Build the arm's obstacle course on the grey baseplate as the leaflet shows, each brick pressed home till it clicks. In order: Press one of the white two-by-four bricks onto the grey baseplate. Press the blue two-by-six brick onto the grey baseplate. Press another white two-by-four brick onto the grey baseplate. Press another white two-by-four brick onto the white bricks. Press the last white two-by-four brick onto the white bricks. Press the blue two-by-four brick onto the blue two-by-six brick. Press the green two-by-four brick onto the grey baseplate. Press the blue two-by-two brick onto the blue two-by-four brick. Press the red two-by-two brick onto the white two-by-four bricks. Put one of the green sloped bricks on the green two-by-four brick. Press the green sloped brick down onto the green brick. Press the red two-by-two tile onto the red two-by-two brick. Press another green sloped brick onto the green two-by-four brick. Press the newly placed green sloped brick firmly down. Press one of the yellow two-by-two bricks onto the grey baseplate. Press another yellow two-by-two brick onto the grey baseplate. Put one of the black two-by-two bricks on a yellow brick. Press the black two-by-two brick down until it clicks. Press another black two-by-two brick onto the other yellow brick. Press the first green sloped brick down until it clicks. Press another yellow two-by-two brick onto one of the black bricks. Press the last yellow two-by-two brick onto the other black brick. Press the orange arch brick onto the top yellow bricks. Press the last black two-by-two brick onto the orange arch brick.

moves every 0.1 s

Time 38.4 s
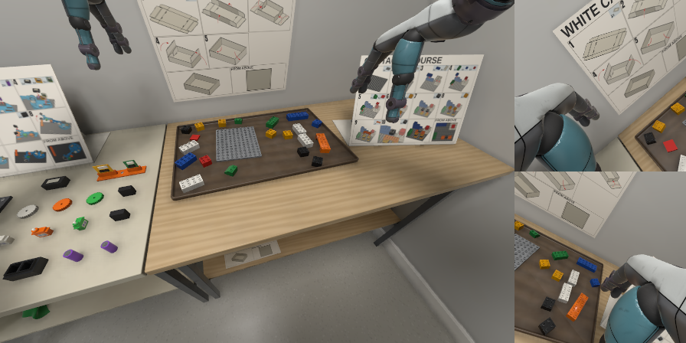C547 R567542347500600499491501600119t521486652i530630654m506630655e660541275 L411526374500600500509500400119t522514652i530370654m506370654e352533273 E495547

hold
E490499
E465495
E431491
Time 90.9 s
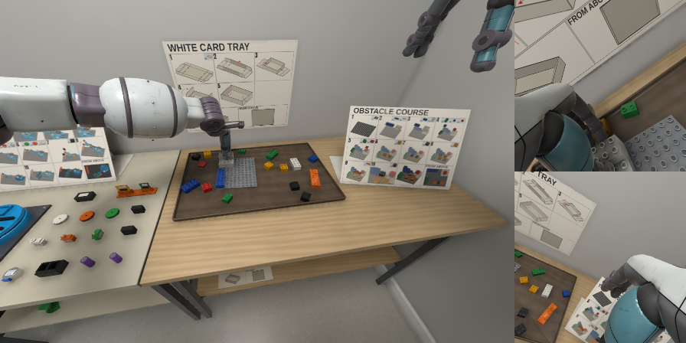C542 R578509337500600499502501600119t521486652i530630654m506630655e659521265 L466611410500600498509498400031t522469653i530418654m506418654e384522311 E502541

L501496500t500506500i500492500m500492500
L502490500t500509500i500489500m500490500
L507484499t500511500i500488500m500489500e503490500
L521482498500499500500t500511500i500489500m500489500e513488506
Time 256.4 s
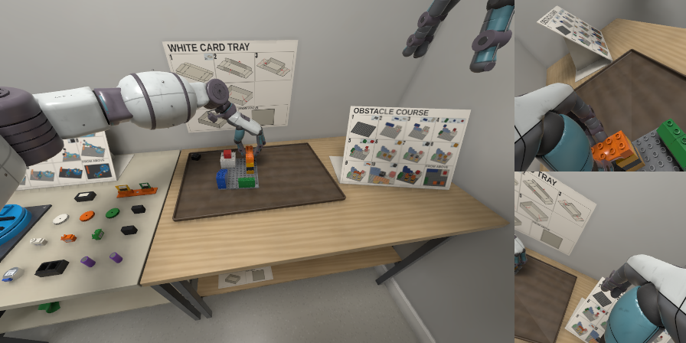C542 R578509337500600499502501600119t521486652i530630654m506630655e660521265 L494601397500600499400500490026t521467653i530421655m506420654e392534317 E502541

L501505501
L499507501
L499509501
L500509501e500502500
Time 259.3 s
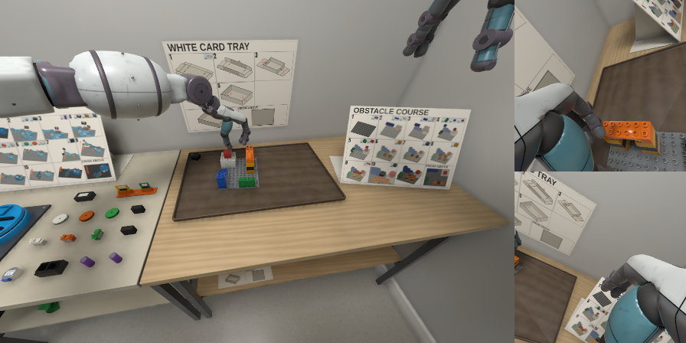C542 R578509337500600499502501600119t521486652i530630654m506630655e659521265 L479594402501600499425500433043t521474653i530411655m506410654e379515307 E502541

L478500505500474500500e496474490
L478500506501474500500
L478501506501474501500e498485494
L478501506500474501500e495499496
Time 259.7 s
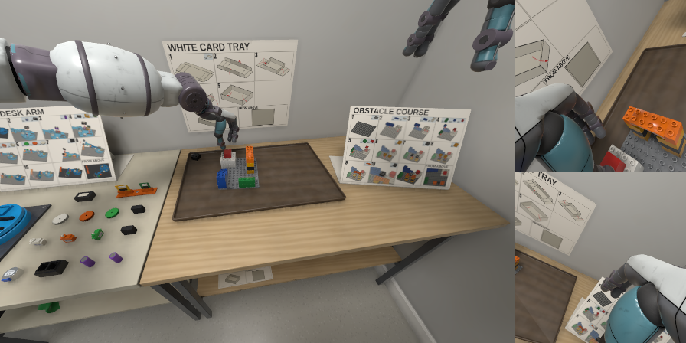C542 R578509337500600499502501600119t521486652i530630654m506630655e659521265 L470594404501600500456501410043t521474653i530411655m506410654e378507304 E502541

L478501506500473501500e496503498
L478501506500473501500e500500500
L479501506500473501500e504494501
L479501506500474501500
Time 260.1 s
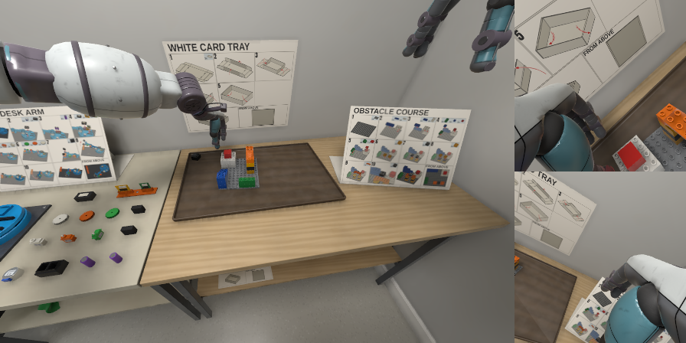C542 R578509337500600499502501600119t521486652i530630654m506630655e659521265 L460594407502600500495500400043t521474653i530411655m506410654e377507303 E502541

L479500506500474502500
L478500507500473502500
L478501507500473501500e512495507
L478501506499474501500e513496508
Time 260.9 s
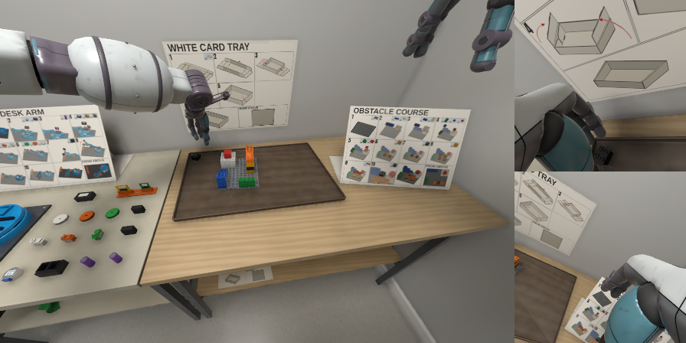C542 R578509337500600499502501600119t521486652i530630654m506630655e659521265 L443593412502600501563500422043t521474653i530411655m506410654e385505308 E502541

L479502506499474501500e517501511
L479504506499473501500
L480512505499474501500
L482522505499477501500
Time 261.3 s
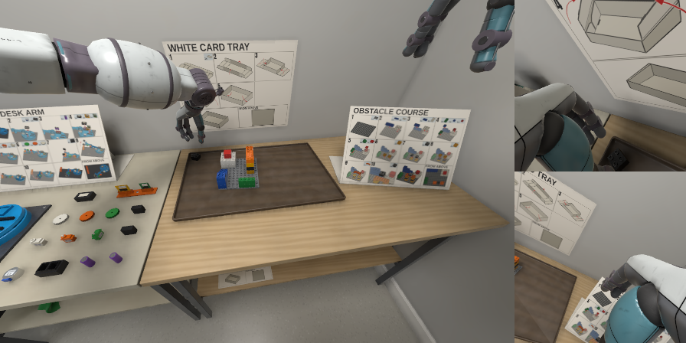C542 R578509337500600499502501600119t521486652i530630654m506630655e659521265 L432596415501600501590500456043t521474653i530411655m506410654e391507313 E502541

L487531504499483501500
L492536503499489501500e512520511
L496532501e508514507
L498522500e504509504
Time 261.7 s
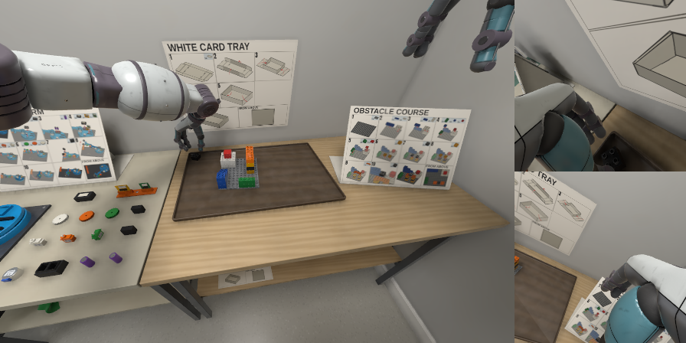C542 R578509337500600499502501600119t521486652i530630654m506630655e659521265 L428608416501600500596499473043t521474653i530411655m506410654e395515317 E502541

L499510499
L500504499
hold
hold
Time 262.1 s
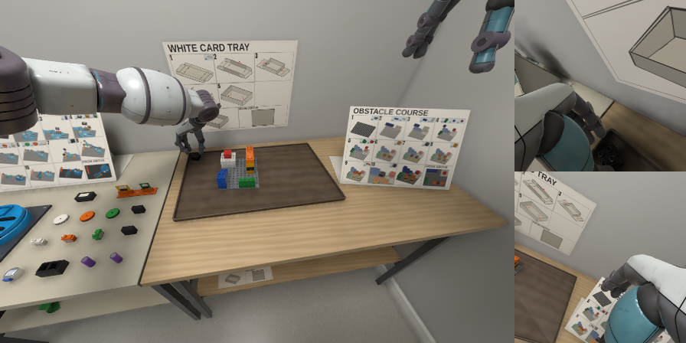C542 R578509337500600499502501600119t521486652i530630654m506630655e659521265 L428612416500600500596500473043t521474653i530411655m506410654e396517317 E502541

L500506501500499500500t500499500i500501500m500502500
L500511501t500498500i500502500m500501500
L500512501500499500500t500494499i500504499m500502499
L501508501t500501500i500501500m501500500
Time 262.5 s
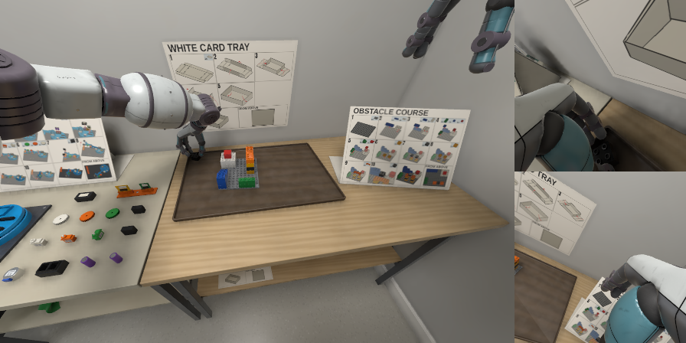C542 R578509337500600499502501600119t521486652i530630654m506630655e659521265 L428616416500600500597500474037t522471653i530414654m506412654e397519318 E502541

L503504500t500501500i500499500m500500501
L505501498m500500501
L507500498
L509500498
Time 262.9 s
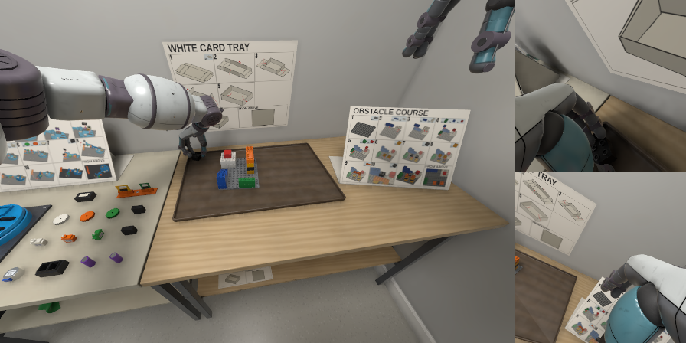C542 R578509337500600499502501600119t521486652i530630654m506630655e659521265 L430617416500600500597500474040t521473653i530412654m506412655e397520319 E502541

L509500498
L506500498
L501501499
L497501501
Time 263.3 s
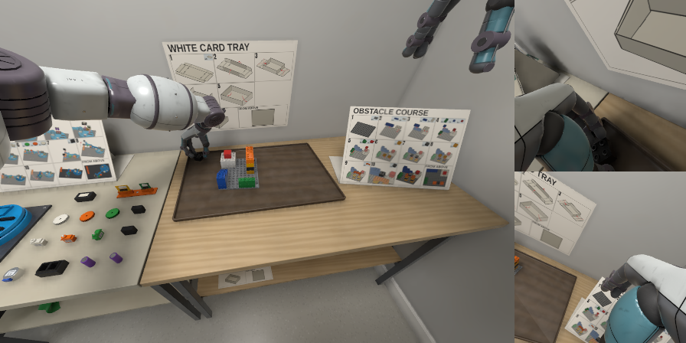C542 R578509337500600499502501600119t521486652i530630654m506630655e659521265 L432617415500600500597500474040t521473653i530412654m506412655e398520319 E502541

L497503501
L498504500
L500503500e502498500
hold
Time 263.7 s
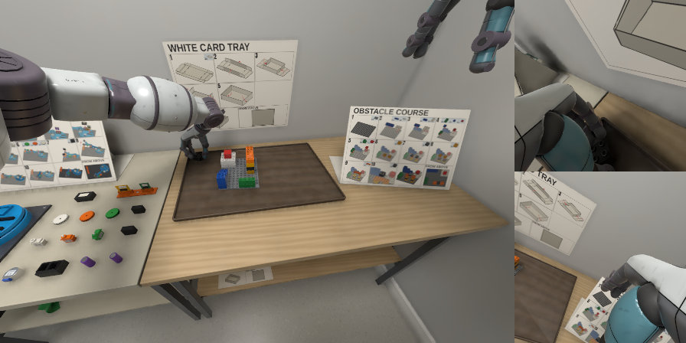C542 R578509337500600499502501600119t521486652i530630654m506630655e659521265 L432618415500600500597500474040t521473653i530412654m506412655e398520319 E502541

hold
hold
Lt500499500i500501500m500502499
Lt500496500i500505500m500506499
Lm500505500
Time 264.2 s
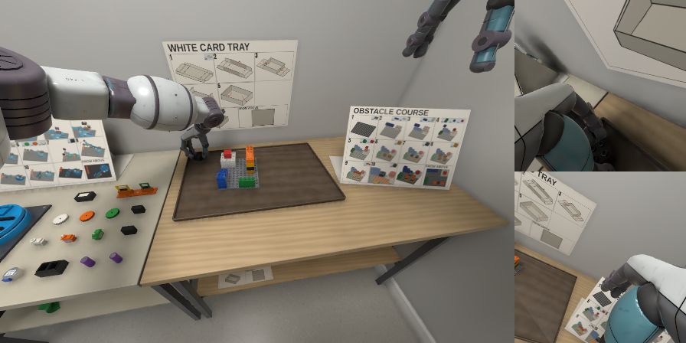C542 R578509337500600499502501600119t521486652i530630654m506630655e659521265 L432618415500600500597500474035t522470653i530415655m506416654e399519319 E502541

Lt500496500i500505500m500504500
Lt500497500i500505500m500504500
Lt500497500i500505500m500505500
Lt500502500i500499500
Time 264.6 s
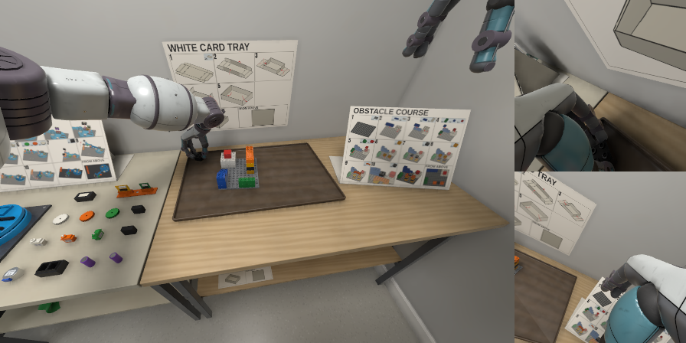C542 R578509337500600499502501600119t521486652i530630654m506630655e659521265 L432618415500600500597500474029t522469653i530419655m506420655e399520319 E502541

Lt500492498i500505498m500501499
Lt501481496i500511497m500504498
Lt502472492i500517495m500506497
L500499500t503475493m500508497
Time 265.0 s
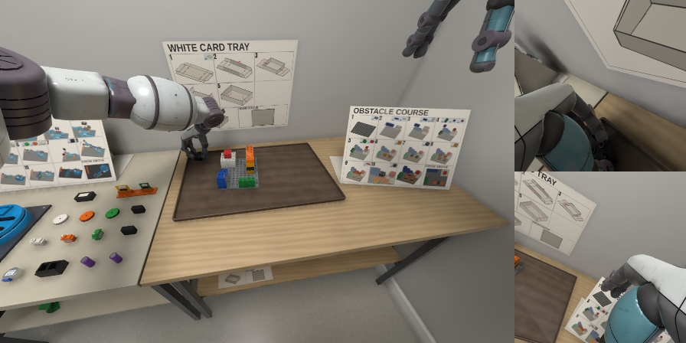C542 R578509337500600499502501600119t521486652i530630654m506630655e659521265 L432618415500600500597500474026t521466653i530420654m506420654e399519319 E502541

L500491500t503474493i499518495m500510497
L500481500
L502466499t503474492
L506455497500499500500e501476496
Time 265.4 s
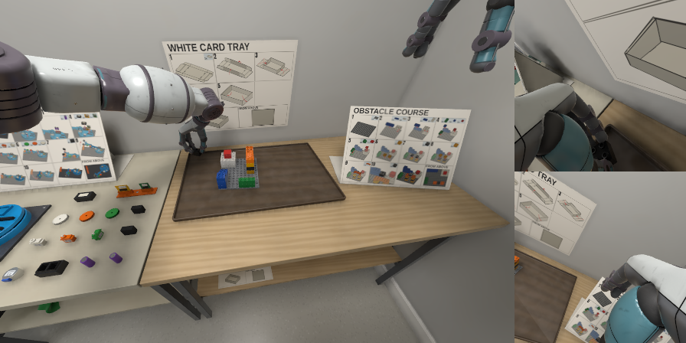C542 R578509337500600499502501600119t521486652i530630654m506630655e659521264 L432607415500600500597500474026t521466653i530420655m505420655e397516318 E502541

L515449496500497500500e505472495
L525450493500496500500e513475500
L537460491499495500500e522479504
L547473488499493500500
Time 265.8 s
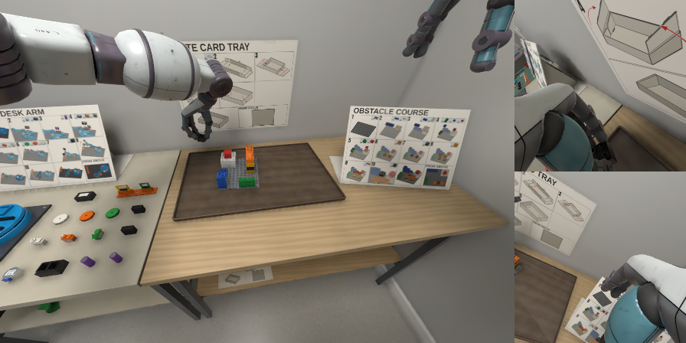C542 R578509337500600499502501600119t521486652i530630654m506630655e659521265 L444588412500600501598500481026t521466653i530420655m505420655e402505317 E502541

L553487486499492501500
L556496486499491501500e538500513
L556501486499491500500e540502513
L557501485499491500500e540503511
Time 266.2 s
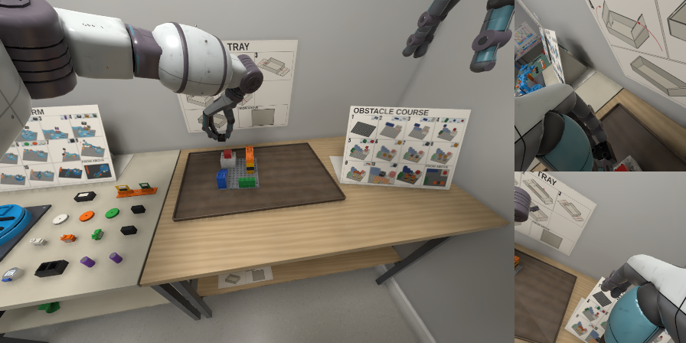C542 R578509337500600499502501600119t521486652i530630654m506630655e659521265 L467586406500600501600500494026t521466653i530420655m505420655e417504322 E502541

L556503484499492500500e542504511
L554503486499492500500
L547507488499493500500
L537513490500494500500
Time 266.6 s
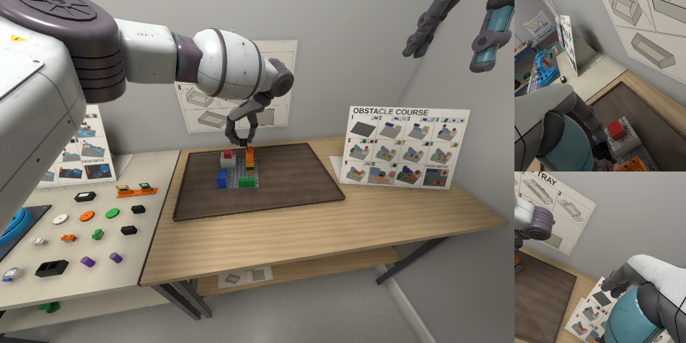C542 R578509337500600499502501600119t521486652i530630654m506630655e659521265 L487588401500600500600500504026t521466653i530420655m505420655e433507327 E502541

L522516494
L509516498e508507502
L502510499499499499500
hold
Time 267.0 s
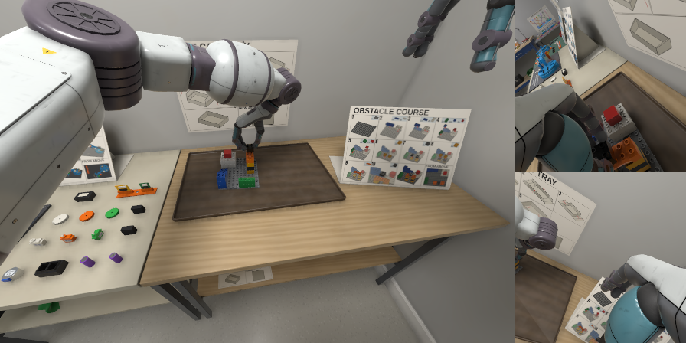C542 R578509337500600499502501600119t521486652i530630654m506630655e659521265 L493594399500600500600500508026t521466653i530420655m505420655e439510328 E502541

L500500500500500500500
hold
hold
L500502500501502500500
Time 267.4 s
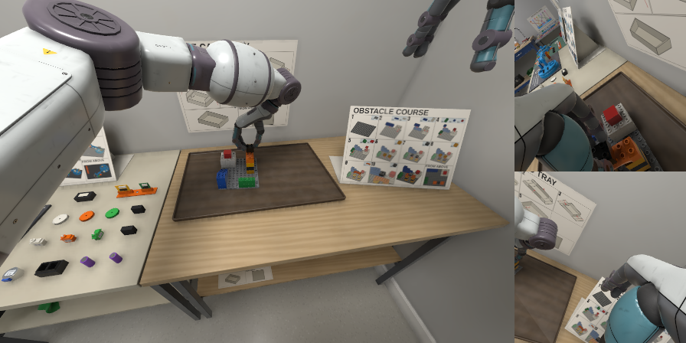C542 R578509337500600499502501600119t521486652i530630654m506630655e659521265 L493594399500600500600500507026t521466653i530420655m505420655e439510328 E502541

L499504501501504500500
L499505500
L499505500
L500504499
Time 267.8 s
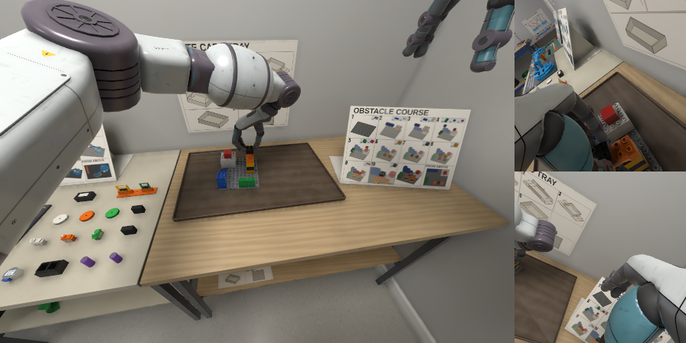C542 R578509337500600499502501600119t521486652i530630654m506630655e659521265 L493596399500600501600500504026t521466653i530420655m505420655e438511328 E502541

L500502499
L501501499
L502501500
L502501501
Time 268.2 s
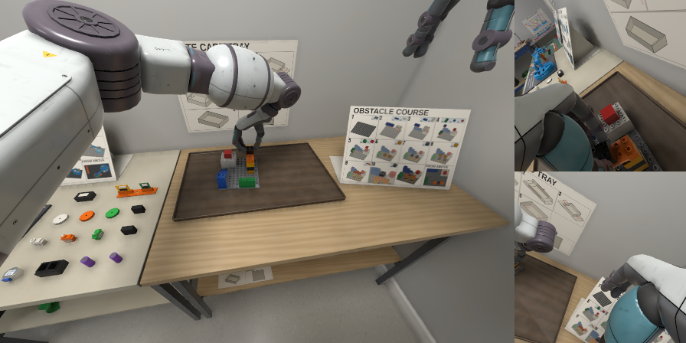C542 R578509337500600499502501600119t521486652i530630654m506630655e659521265 L493596399500600501600500504026t521466653i530420655m505420655e438511328 E502541

L501501502
L499501502
L498501502
L497501500
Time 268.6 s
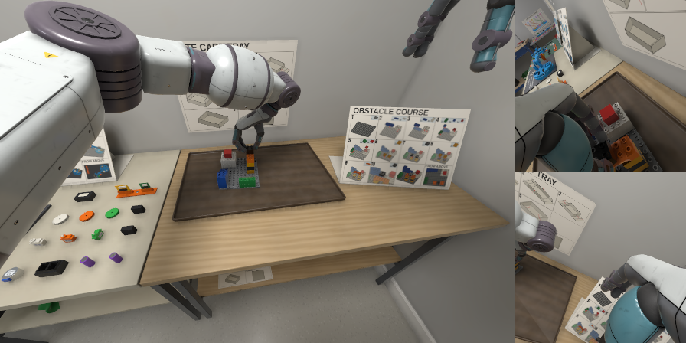C542 R578509337500600499502501600119t521486652i530630654m506630655e659521265 L493596399500600501600500504026t521466653i530420655m505420655e438511328 E502541

L497502499
L499506499
L501509500
L501512500
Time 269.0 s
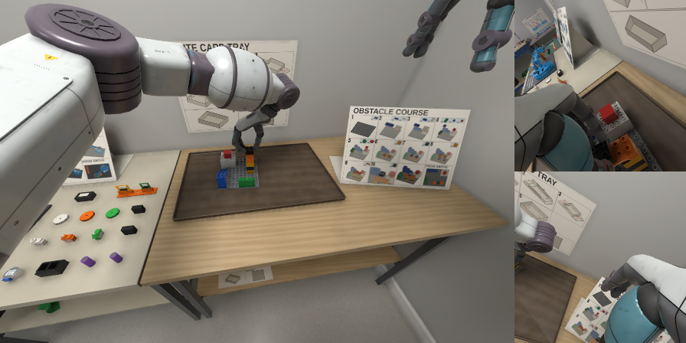C542 R578509337500600499502501600119t521486652i530630654m506630655e659521265 L493597399500600501600500504025t521466653i530420655m505421654e438512329 E502541

L501512500
L501512500500500500500
hold
L501507500
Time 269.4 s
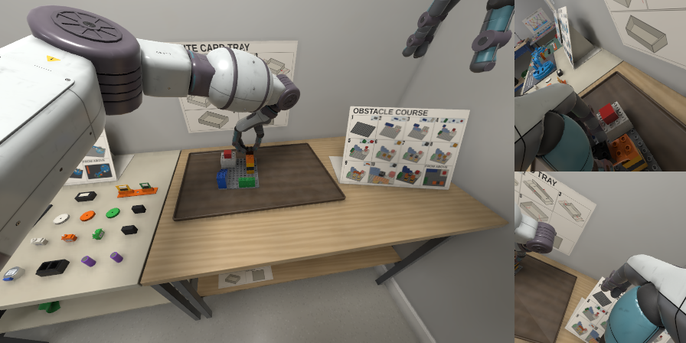C542 R578509337500600499502501600119t521486652i530630654m506630655e659521265 L493597400499600502600500504025t521466653i530420655m505421654e438513329 E502541

L501502500e501496499
L501502500
hold
hold
